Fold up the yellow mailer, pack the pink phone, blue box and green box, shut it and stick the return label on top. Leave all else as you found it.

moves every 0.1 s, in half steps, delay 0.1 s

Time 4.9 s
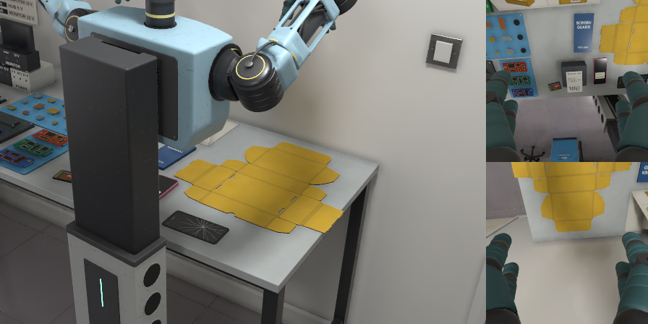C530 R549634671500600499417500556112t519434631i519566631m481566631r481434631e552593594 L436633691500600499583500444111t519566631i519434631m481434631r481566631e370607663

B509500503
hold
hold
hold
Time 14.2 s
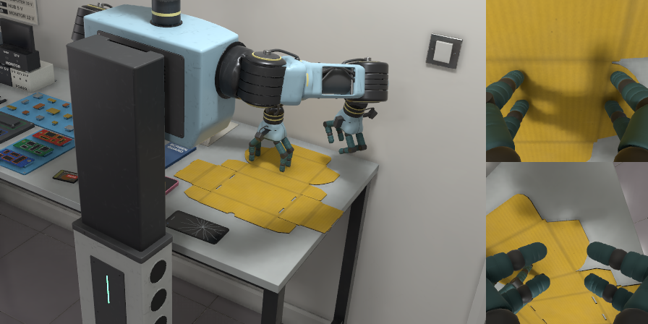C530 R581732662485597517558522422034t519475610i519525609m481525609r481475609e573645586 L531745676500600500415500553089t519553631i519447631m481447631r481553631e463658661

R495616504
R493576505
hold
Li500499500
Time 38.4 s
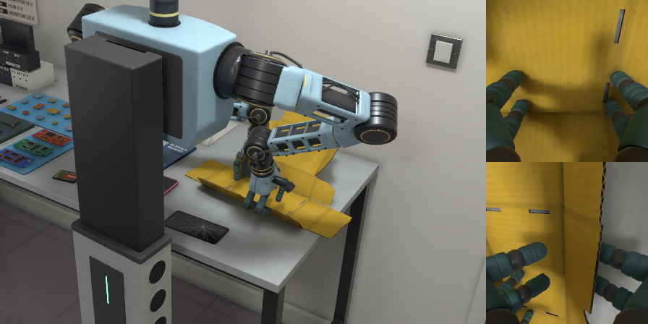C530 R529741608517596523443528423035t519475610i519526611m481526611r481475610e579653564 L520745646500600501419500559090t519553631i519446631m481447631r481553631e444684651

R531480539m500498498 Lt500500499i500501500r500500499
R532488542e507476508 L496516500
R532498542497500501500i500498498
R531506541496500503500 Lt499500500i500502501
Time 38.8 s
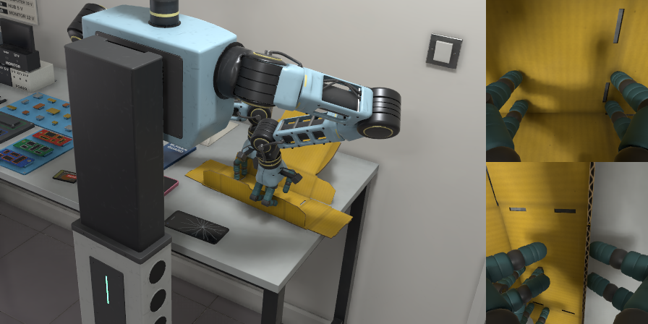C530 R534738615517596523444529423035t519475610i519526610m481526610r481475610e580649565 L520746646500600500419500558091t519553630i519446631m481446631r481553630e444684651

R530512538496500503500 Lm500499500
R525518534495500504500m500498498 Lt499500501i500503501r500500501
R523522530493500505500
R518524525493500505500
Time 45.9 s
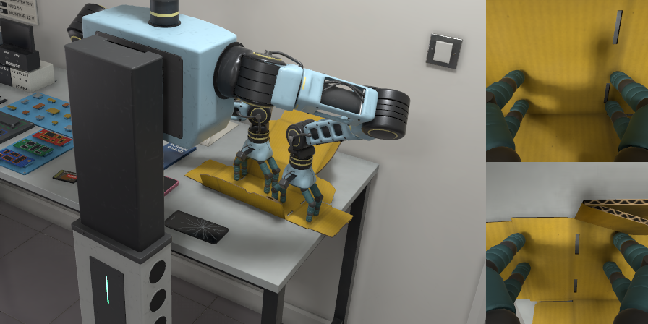C530 R549743610500600500417499556090t519449631i519555630m481550631r481449631e582646555 L520745646500600500419500559088t519553631i519448632m481447631r481553631e444684651

R566492465i500497501
R563488454i500497501
R577486461e500474448
R593488479e501474464 Lt500499500
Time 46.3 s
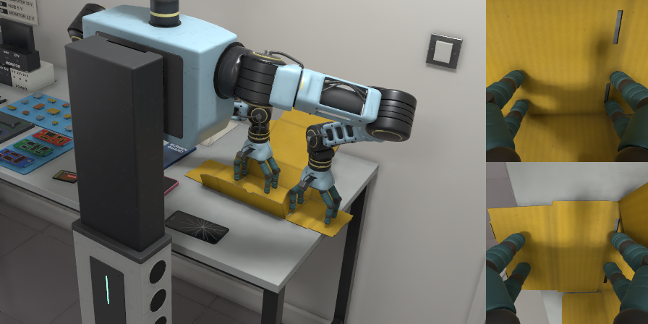C530 R561742605499600500417499556087t519449631i519552631m481550631r481449631e582642545 L520745646500600500419500559088t519553631i519448631m481447631r481553631e444684651

R578492493
Lm500500499
Li500498499
hold
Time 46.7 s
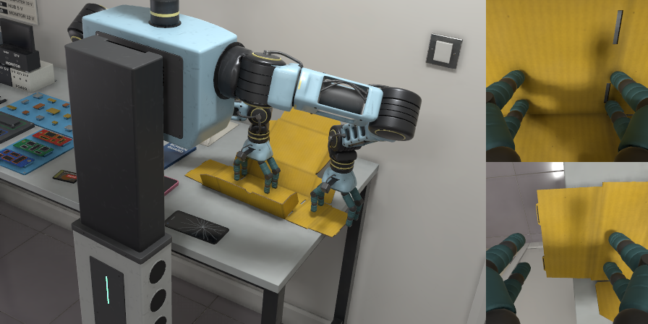C530 R572741603499600500417499556086t519449631i519551631m481550631r481449631e582640543 L520746646500600500419500559088t519553631i519448631m481447631r481553631e444684651

Lt500500501
Li500498500m500500501
R528498519491500504500 Li500497501
R580496553477502513500
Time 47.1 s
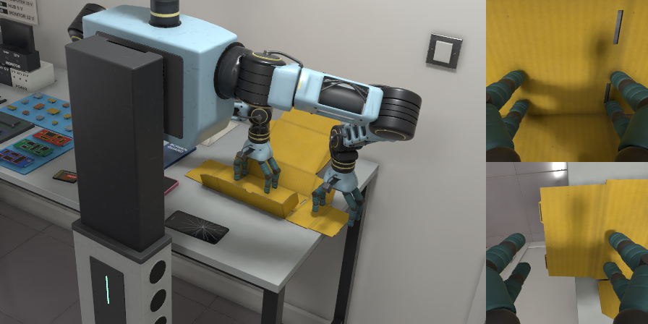C530 R572741603500600500417500556086t519449631i519551631m481550631r481449631e583640543 L520746646499600500419499559089t519553631i519448630m481447631r481553631e444684651

R610496583466502521500
R604502595465502524500
R558504583474500520500
R513504557482500513500 Li500497500
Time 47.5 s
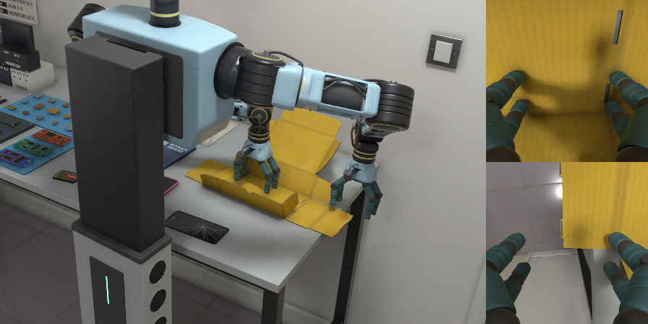C530 R589741615488598482418500557086t519449631i519551631m481551631r481449631e581645565 L520745646500600500419500559089t519553632i519448631m481447631r481553631e444684651

R479500536490500506500 Lt500500499
R460500524494500503500
R449492507494500503500
R441480476494500503500 Lt500501500
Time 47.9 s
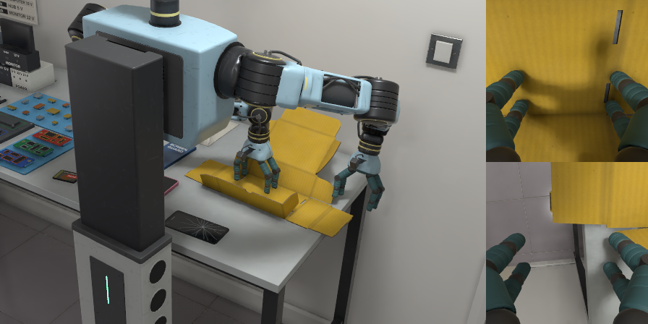C530 R586741621483596476418500557086t519449631i519551631m481551631r481449631e579647572 L520746646500600500419500559089t519553631i519447631m481447631r481553631e444684651

R432468453493500505500
R426466448489500508500 Li500497499
R420474463493500505500
R415488485504500497500m500502500
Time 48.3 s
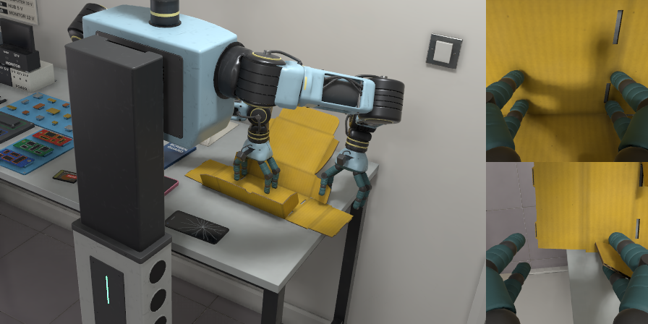C530 R575736615481594472418500557086t519449631i519551631m481549631r481449631e581644565 L520746646500600500419500559089t519553631i519448631m481447631r481553631e444684651

R415502507519500485500 Li500497500
R418514527534500477500m500503500e504492488 Lt500500501i500499500r500499501
R428526539541498474500i500497500m500508500 Li500501500
R441534548539498473500i500492501m500515499 Li500502500
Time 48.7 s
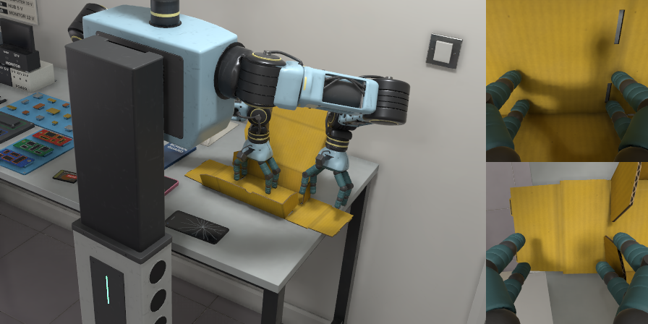C530 R562737616489598484418500558091t519449631i519556630m481542632r481449631e582642562 L520746646501600501419500559094t519555631i519445631m481448631r481554631e444684651

R460532547531498480500i500496500m500511499
R476528542i500499500m500508499 Lm500498500r500498500
R489520530509500496500m500506499 Lt500499500
Lt499498500
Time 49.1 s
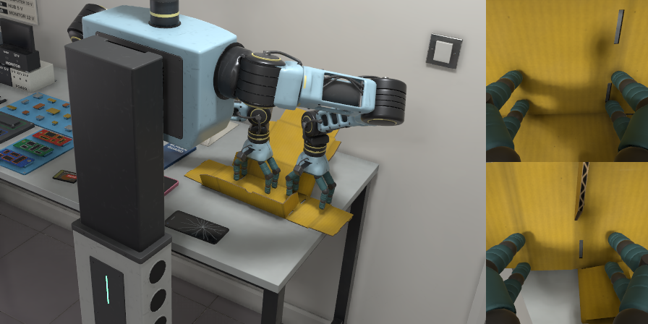C530 R556742623499600499418500557086t519449631i519551631m481554631r481449631e581645566 L520746646500600501419500559092t519554631i519446631m481447631r481553631e444684651

R498504508m500501499 Li500502500
Li500502501
Rm500498500
Rm500498500
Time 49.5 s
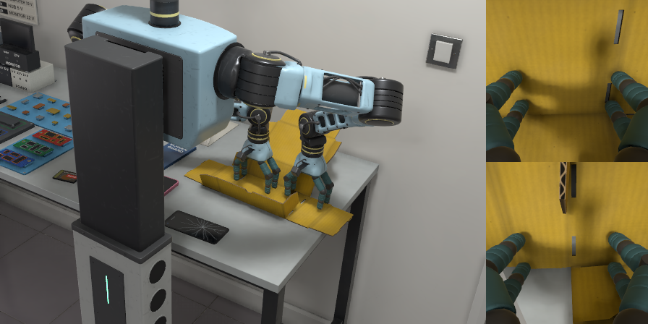C530 R555743625500600500418500557086t519449631i519551631m481556630r481449631e581645567 L520746646500600501419500559091t519554631i519446631m481447631r481553631e444684651

Rm500497500 Lt500498501i500503501
Rm500496500
Rm500496501
Lr500498501
R500500500m500497501
R503500499 Li500504501m500498501
Lt499497501
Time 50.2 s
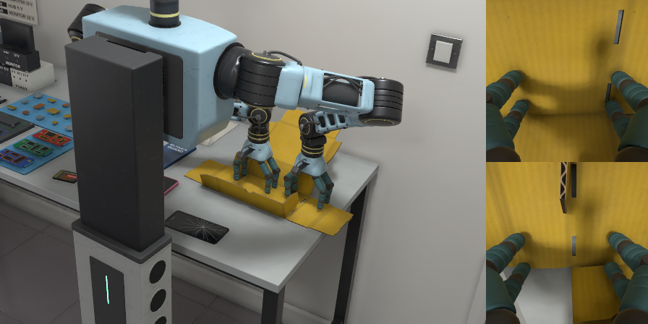C530 R555743625500600500418500557086t519449631i519551631m481551631r481449631e581645567 L520746646500600500419500559091t519554631i519446631m481447631r481553631e444684651

hold
hold
R503496477t500506500i500494500m500494500r500506500 Lm500498500
R509492453t500512492i500488490m500488491r500512492
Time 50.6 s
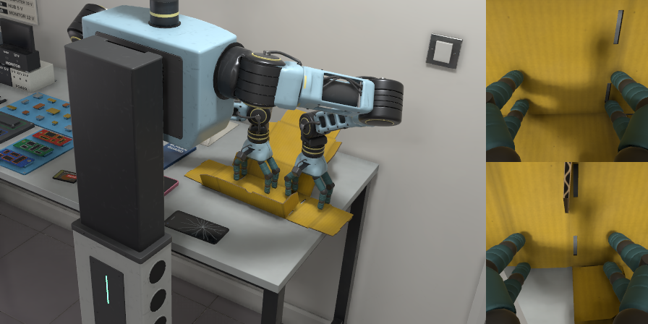C530 R556743625500600500418500557086t519449631i519551631m481551631r481449631e581645566 L520745646500600500419500559090t518553631i519447631m481447632r481553631e444684651

R525490436t500512490i500488489m500488490r500512491
R542492436t500517483i500482483m500483483r500516484
R558492449t500514486i500486486m500486485r500514485
R564492464500500500500t500511489i500488489m500489488r500512488
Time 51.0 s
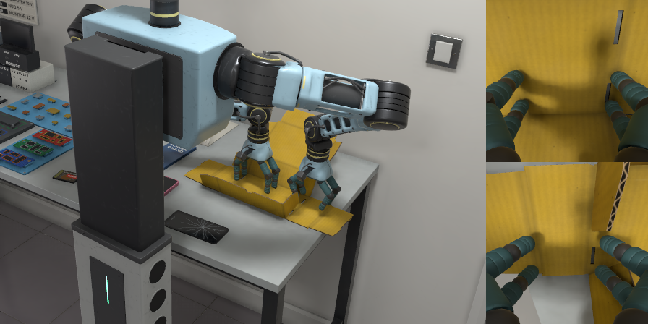C530 R560741615500600501418500557052t518467618i519534619m481534620r481464621e583643555 L520745646500600500419500559090t518553631i519447631m481447632r481553631e444684651

R556492475504506505500t500504496i500496495m500496495r500508492 Lt500497500
R542494481511512510500t500502497i500498497m500498497r500503496 Lm500498499
R530496482513516514500i500499498m500498498r500502497 Lr500499500
R524496481514518516500t500504498i500494497m500494497r500505498
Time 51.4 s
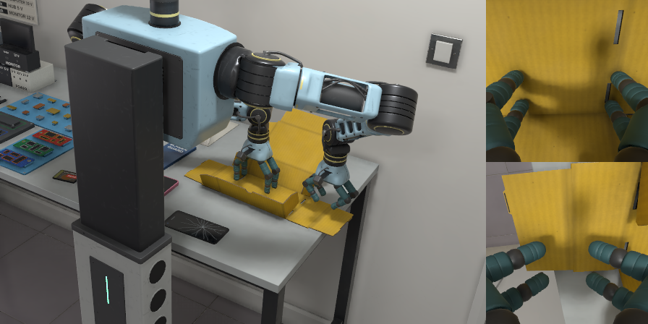C530 R569740611496600504420495560036t519474611i519527611m481527611r481474611e583641546 L520746646500600500419500559090t518553631i519447631m481447631r481553631e444684651

R522498480516520517500t500500499i500499499m500499499r500500499
R522498480516520517500
R522500480517520516500r500498500 Li500503501
R524500481517518516500 Lm500501500
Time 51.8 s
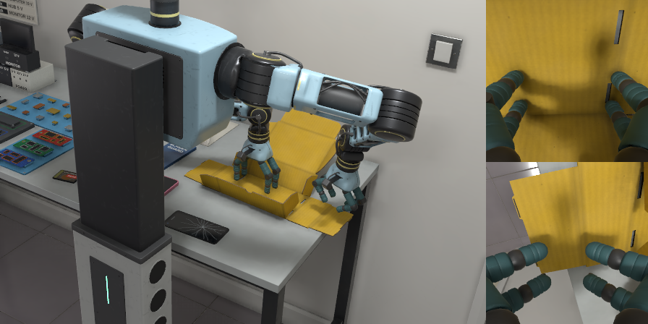C530 R573740607488598514429482568033t519475609i519525609m481525610r481475609e582640538 L520746646500600500419500559090t518553631i519447631m481446631r481553631e444684651

R524506481516518517500 Lt500496501
R525510479514518516500
R524522481511514513500
R522530484508510506500 Lr500498500
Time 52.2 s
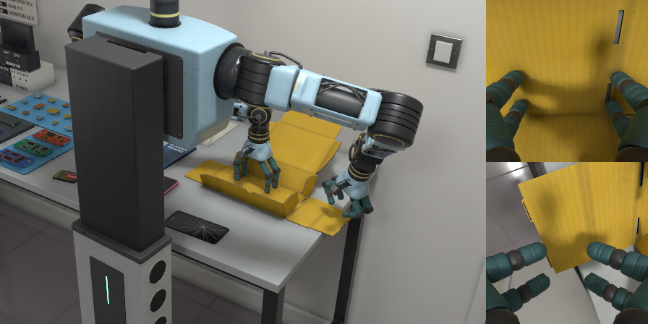C530 R577741604480595524438469572034t519475609i519525610m481525610r481475609e580640533 L520746646500600500419500559090t518553631i519447631m481446631r481553631e444684651

R517532489505506503500
R511528492 Lr500498501
R505518494
Lm500501501
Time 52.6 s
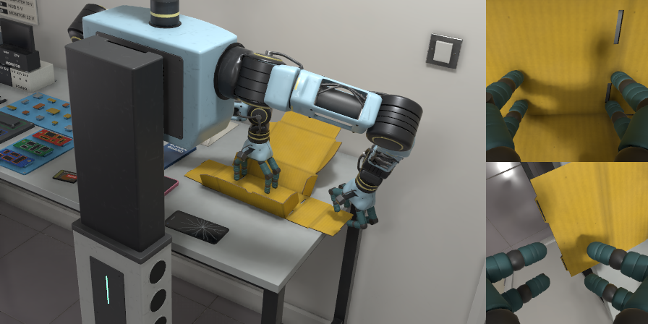C530 R580746602479594527442466574034t519475609i519525610m481525610r481475609e580641534 L520746646500600500419500559090t518553631i519447631m481446631r481553631e444684651

hold
Lt500496501
Lm500502500
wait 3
R496498503 Lr500497500
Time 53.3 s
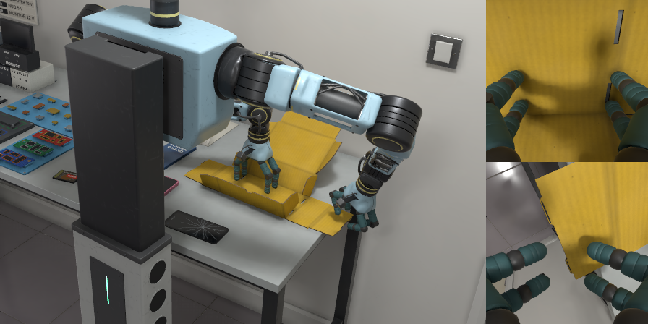C530 R580747602479594527442466574034t519475609i519525610m481525610r481475609e580641534 L520746646500600500419500559090t519553631i519447631m481447631r481553631e444684651

Lm500502501r500497501
hold
Lr500497501
hold
hold
